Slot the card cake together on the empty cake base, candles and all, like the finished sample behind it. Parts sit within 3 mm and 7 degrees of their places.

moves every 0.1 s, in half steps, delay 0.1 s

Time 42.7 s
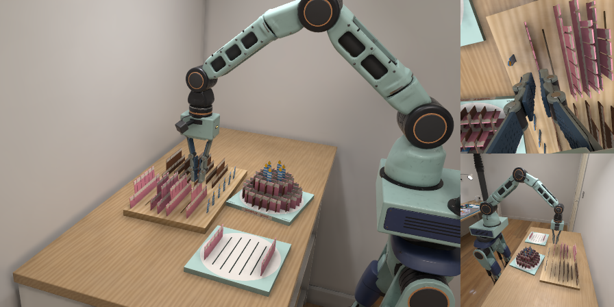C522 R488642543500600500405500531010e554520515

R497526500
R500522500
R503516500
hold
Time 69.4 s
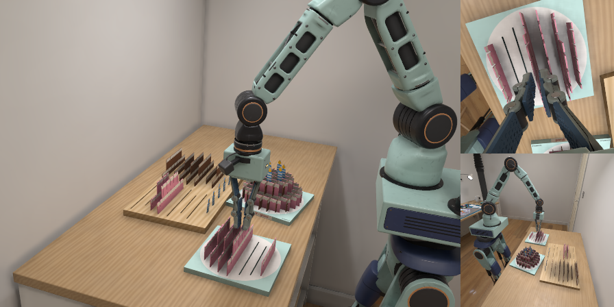C522 R518642487501600500406501535010e573504493

R450472563500498500500
R440486578
R437494581500498500500
R437498581
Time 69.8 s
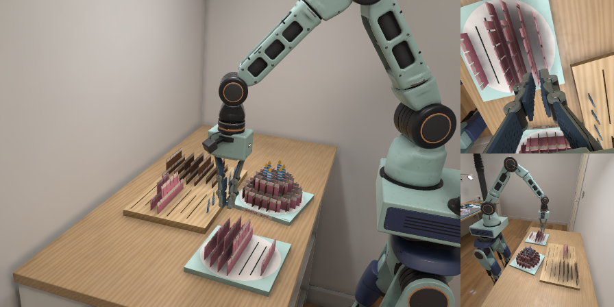C522 R506636503501600499406502534010e569505501

R436500579502498501500
R436500579e461532527
R439500579502498501500e462534528
R437500581e463538534
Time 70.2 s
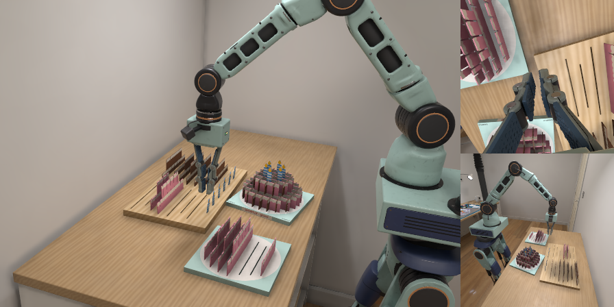C522 R494636518502600499405502533010e562511506

R439502579500498503500e463542536
R436502579
R436504579
R441510573502498501500
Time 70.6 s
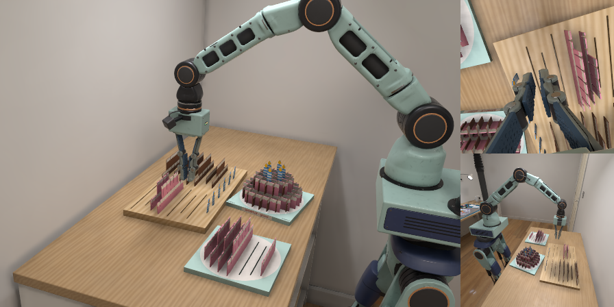C522 R478636537501600499405501531010e552523516

R448518569
R459520552
R474520533
R487514515
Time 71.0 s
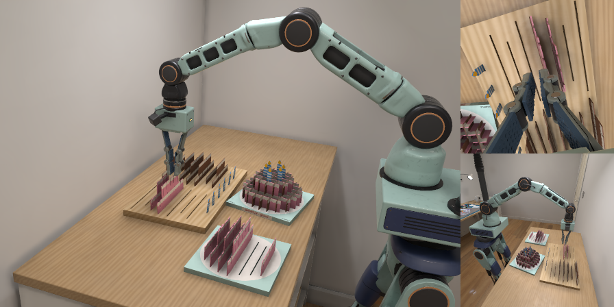C522 R469640548501600499405501531010e546533522

hold
hold
hold
R496500499
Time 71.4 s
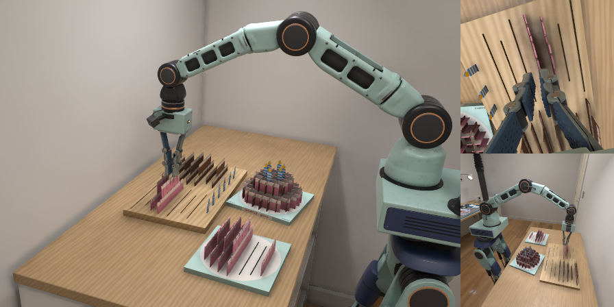C522 R468641549500600499405500531010e545536524

R492502501
R490504502
R493504502
R497506500
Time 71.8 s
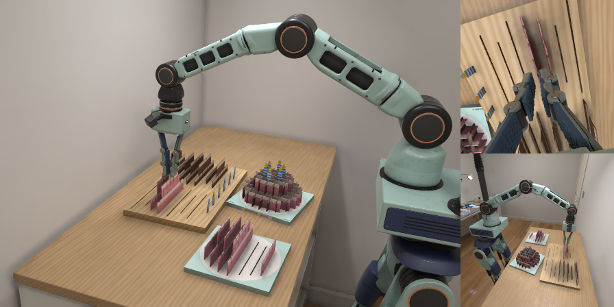C522 R467642549500600500405500531010e544537524

R499510502
R500518500
R503524500
R504522498
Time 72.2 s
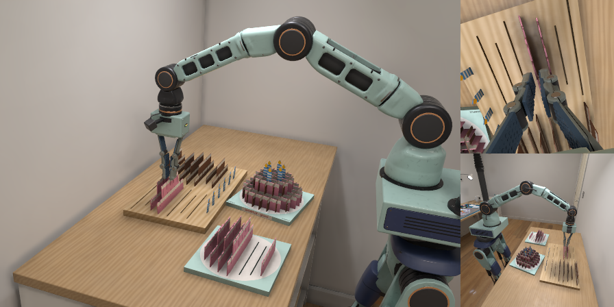C522 R467645549500600500405500531010e543539524

R504516498
hold
hold
hold
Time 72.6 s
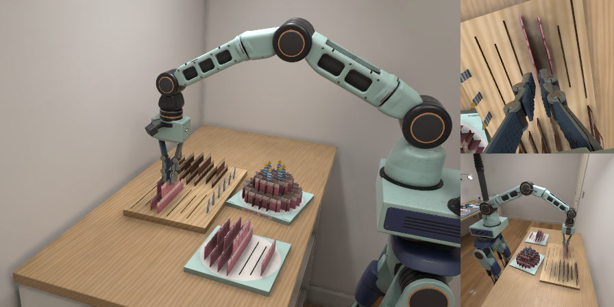C522 R467647549500600500405500531010e543540524

R502500501500498500490
hold
R500500500
hold
hold
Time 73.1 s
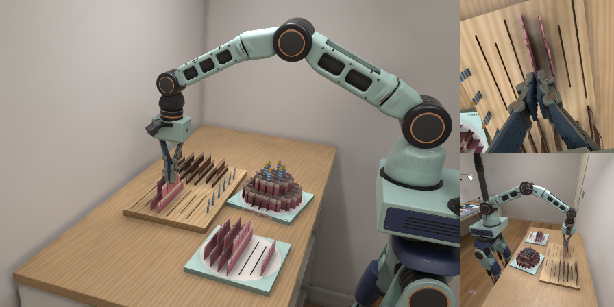C522 R468647549500600500405500530001e543539524

hold
R500486500
R500468500
R500440500
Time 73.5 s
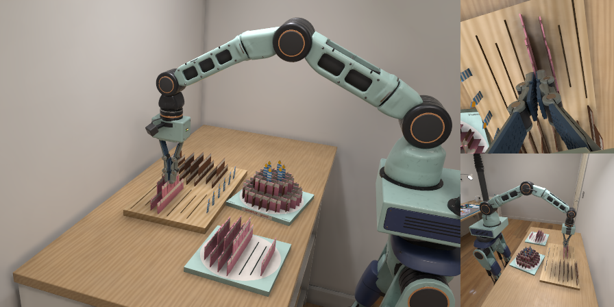C522 R468646549501600499405501530001e543539524

R500414500
R505400494500502500500
R516404485
R537430458
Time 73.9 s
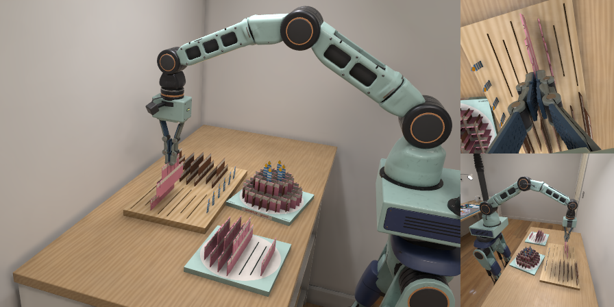C522 R468630549500600500405500530001e547531523

R559460432
R570484418500502500500e553428448
R574494416
R574500416500502497500
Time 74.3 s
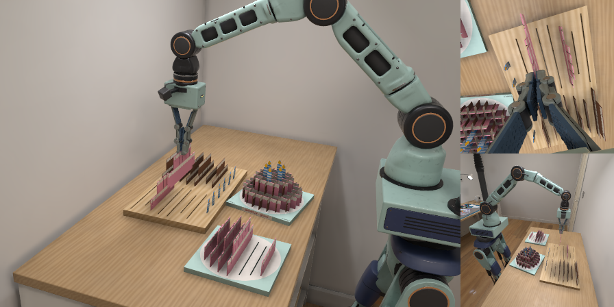C522 R479619536499600500405499531001e558515515

R574500416
R574500416498502499500
R572500414498502499500
R572500414
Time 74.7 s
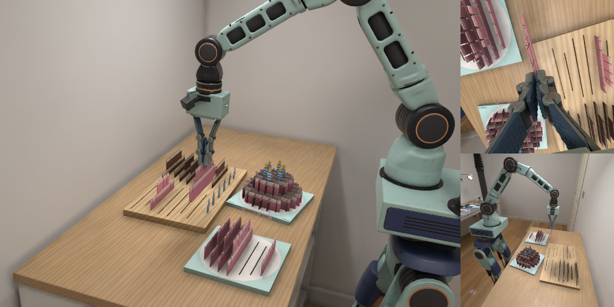C522 R495619518499600500405499533001e571504506

R571500416500502497500
R573502417
R571504419498502499500
R570508420
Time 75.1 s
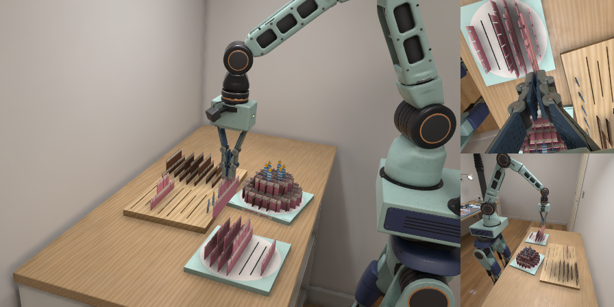C522 R511619500499600501406499534001e583497501

R560512428498502499500
R542516449
R525514471
R512510486
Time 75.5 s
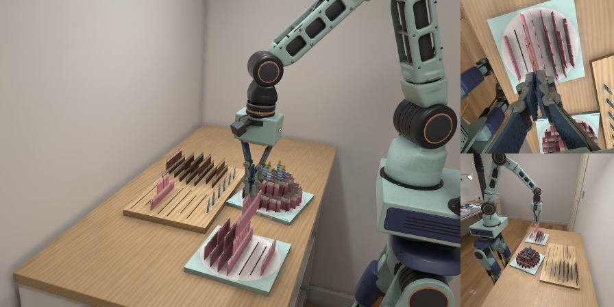C522 R524622485499600500406499535001e591494497

hold
R500500500
hold
R499500502
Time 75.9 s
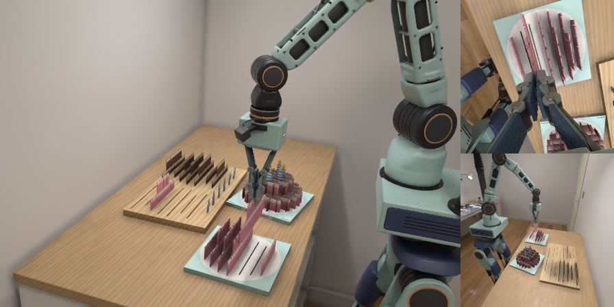C522 R525623484500600500406500535001e591495497

R499510502
R499522502
R500542500500500497500
R500558500
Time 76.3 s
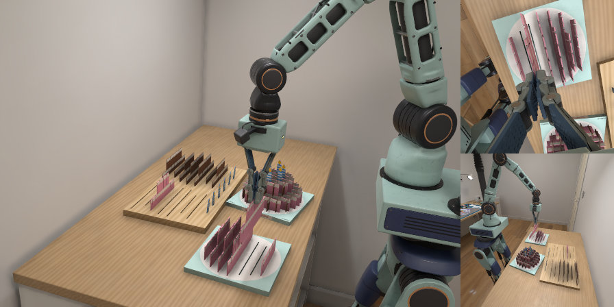C522 R525625484500600500406500535001e589495497

R500568500
R500566500e455524485
R500548500e468518485
R500530500
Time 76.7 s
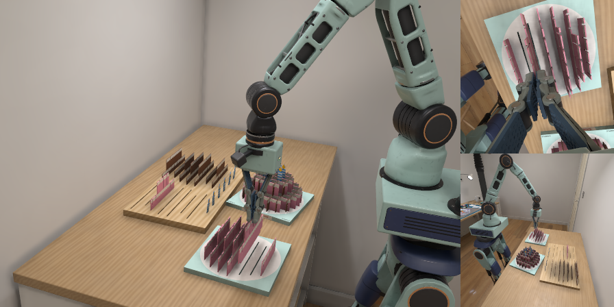C522 R525639484501600500406501535001e579500494

R500512500
hold
hold
R500500500
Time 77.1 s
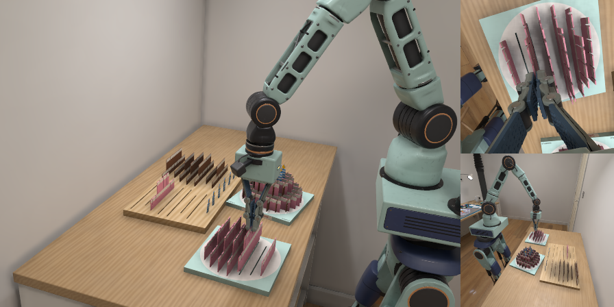C522 R525643484501600500406501535001e576502493

R500504500
R500508500
R500510500
R500510500
R500510500
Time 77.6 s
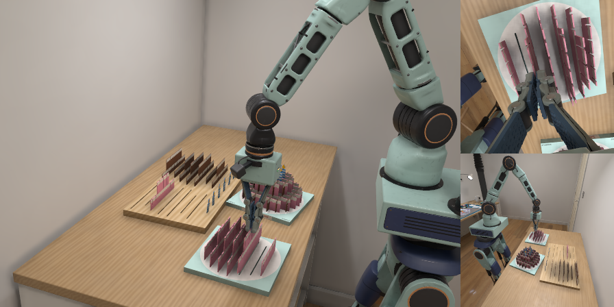C522 R525644484501600500406501535001e575503493

R500508500
R500508500
R500508500
R500506500
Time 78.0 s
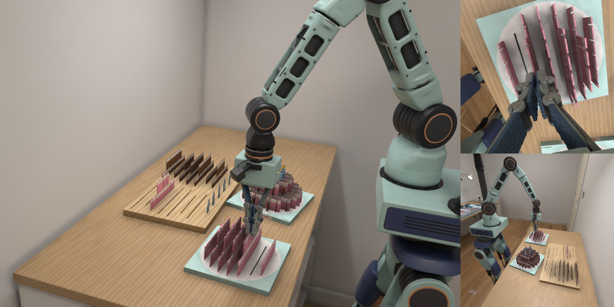C522 R525646484501600500406501535001e574503493

hold
R500500500
hold
R500500500500500500510
R500500500500500500504
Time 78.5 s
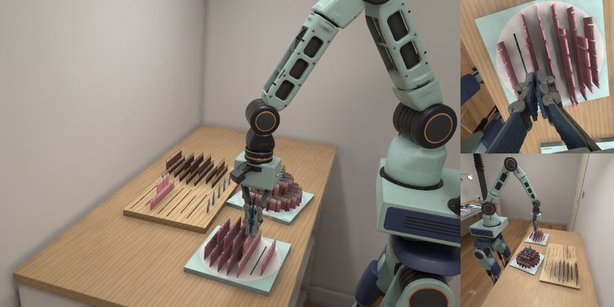C522 R525647484501600500406501535001e573504493

R500498500
R500488500
R497476503
R488460514
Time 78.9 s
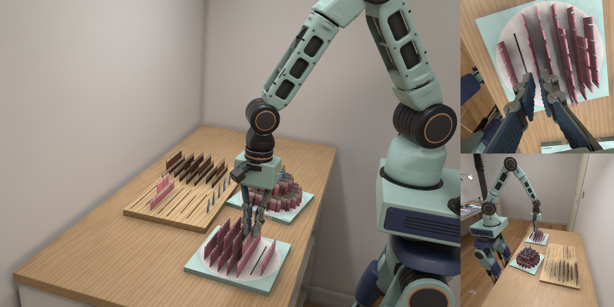C522 R525646484501600500406501535010e574503493

R475450529
R455462548500498500500
R438480565
R431492575
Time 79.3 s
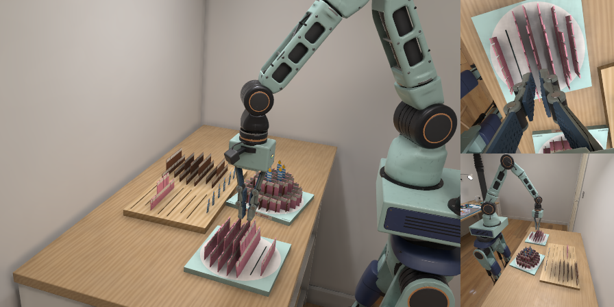C522 R520637490500600500406500535010e577501496

R431496575500498500500
R433500574
R430500574502498501500
R430500574
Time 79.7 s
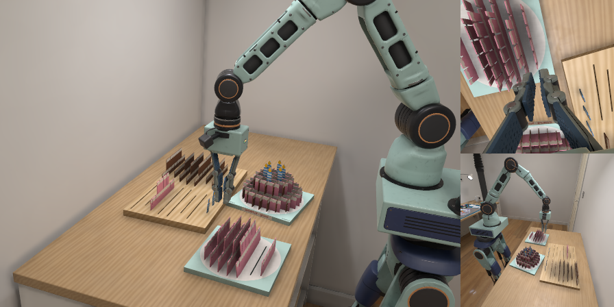C522 R505636506501600499406501534010e568506504

R430500574502498501500
R433500574e458540527
R431500573
R430500574500498503500
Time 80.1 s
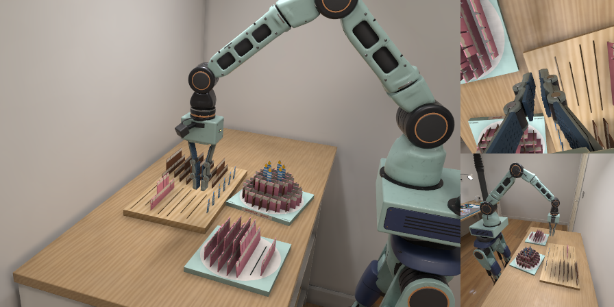C522 R489636522501600499405502532010e559514510

R430502577
R431504575
R432508571502498501500
R438514565
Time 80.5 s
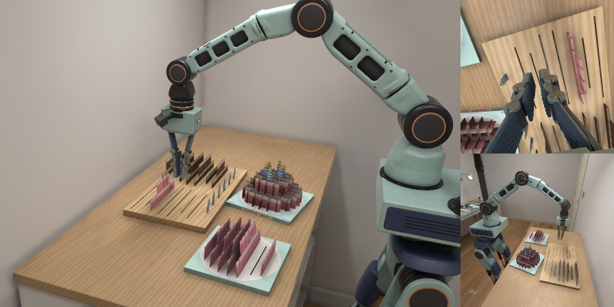C522 R474636538501600499405501531010e550526519

R447520557
R462520541
R477518523
hold
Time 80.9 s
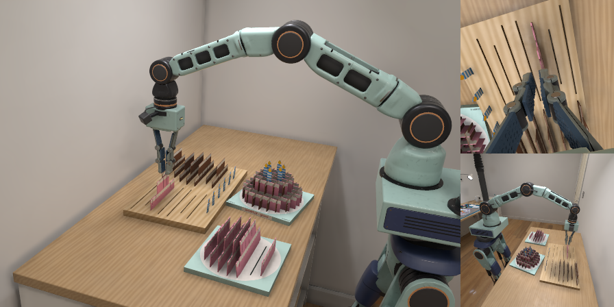C522 R463640550501600499405502530010e542542526

hold
R500500500
hold
hold
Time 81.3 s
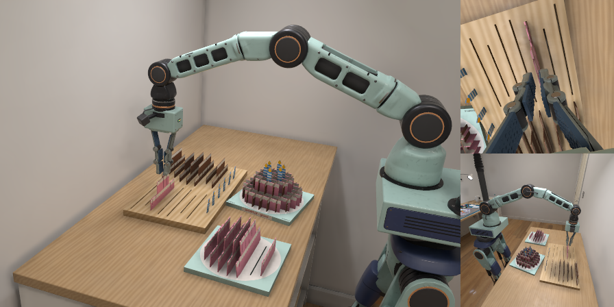C522 R462641551500600499405501530010e541544526

R500504500
R500510500
R500522500
R498528499
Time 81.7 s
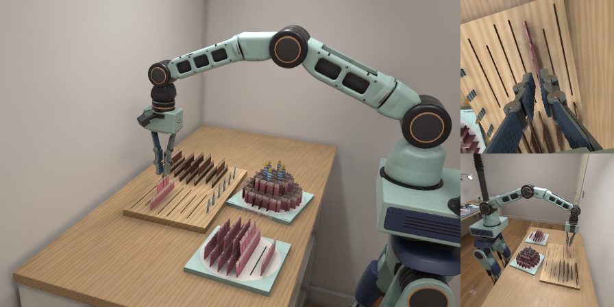C522 R462642551500600500405500530010e541544526

R500524500
R499514502
R499506502
hold
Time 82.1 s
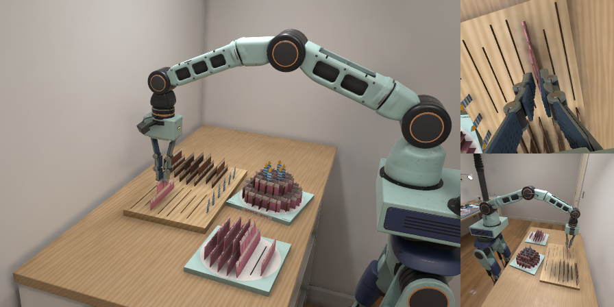C522 R462647551500600500405500530010e540547527

hold
R501500498500500500490
hold
hold
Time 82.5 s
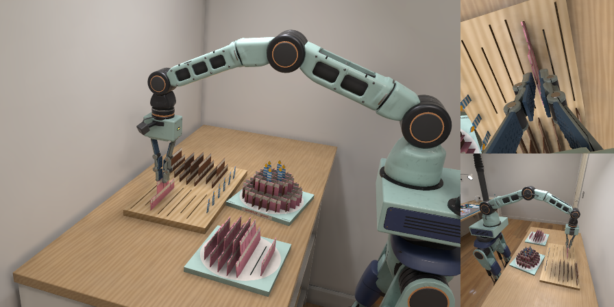C522 R461647551500600500405500530007e540547527

hold
hold
hold
R500486500
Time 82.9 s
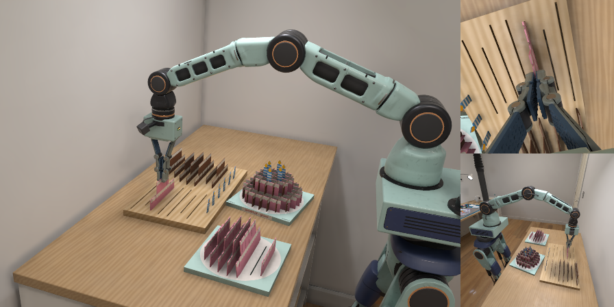C522 R462647551500600500405500530001e540547527

R500470500
R500442500
R501418498
R508406494
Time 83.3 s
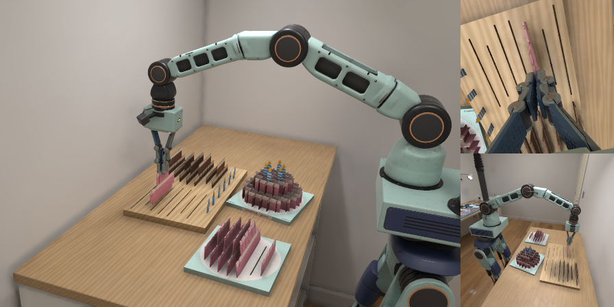C522 R461638551500600500405500530001e542543526

R519408482
R543434458
R565462435e552408453
R576484423500502500500
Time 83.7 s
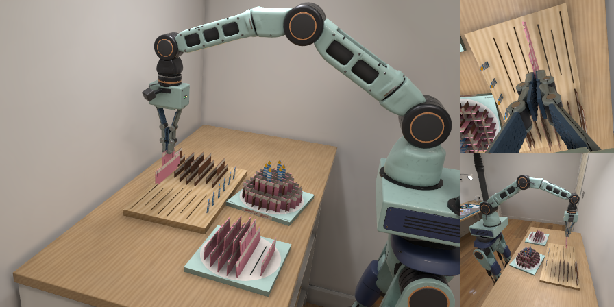C522 R468622545500600500405500530001e548530523

R576492423
R576498423
R576500423
R579502423500502497500
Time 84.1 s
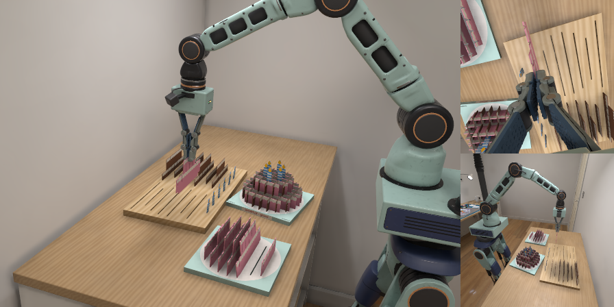C522 R485620528499600500405499531001e561512513

R577500424
R576500423498502499500
R574500421
R576500423
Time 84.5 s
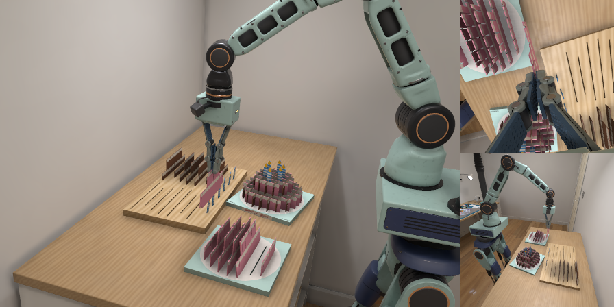C522 R502620511499600500406499533001e574502506

R576500423500502497500
R576502423
R574504424498502499500
R572506427
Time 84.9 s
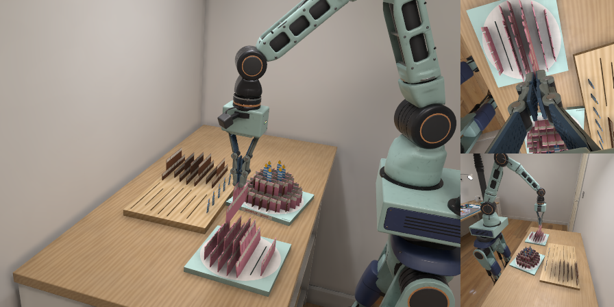C522 R520621493499600500406499534001e589495500

R564508436
R547510453
R527510473
R511506488
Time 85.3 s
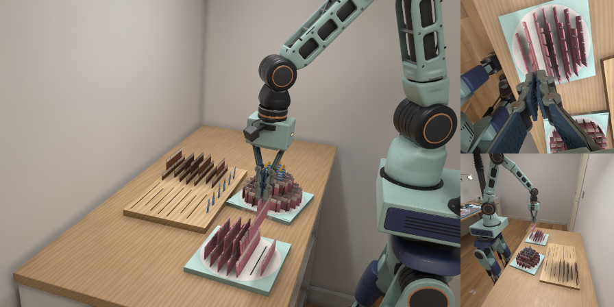C522 R530622483499600500406499534001e594493498

hold
hold
hold
R498510499
R498522499
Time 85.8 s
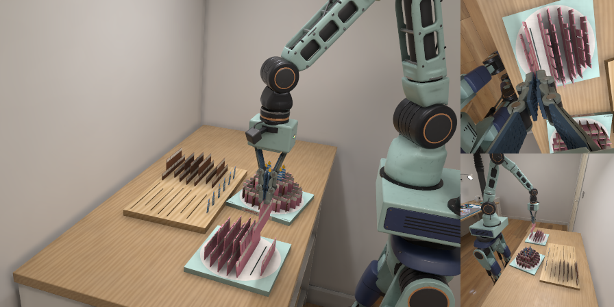C522 R531623482500600500406500534001e594493498

R500542497500500497500
R500560500
R500568500
R500566500500502500500
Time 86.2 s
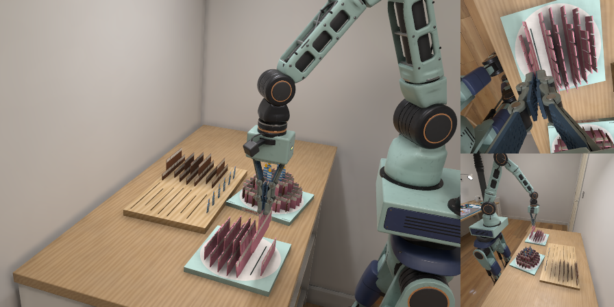C522 R531631482501600500406501534001e587496496

R500550500e465520485
R500528500e481512488
R503512500
hold
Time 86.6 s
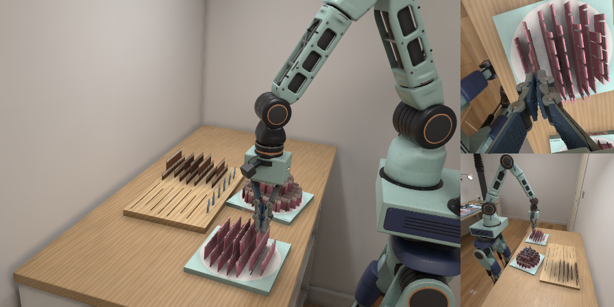C522 R531642482502600500406502535001e579500494

R500500500
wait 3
R500502500
R497506500
R497508500
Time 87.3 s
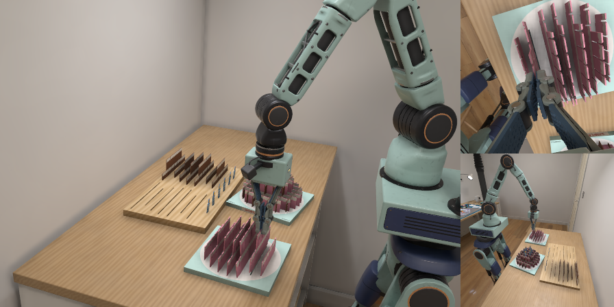C522 R531643482501600500406501535001e579500494

R497510500
R500510500
R500508500
R502508501
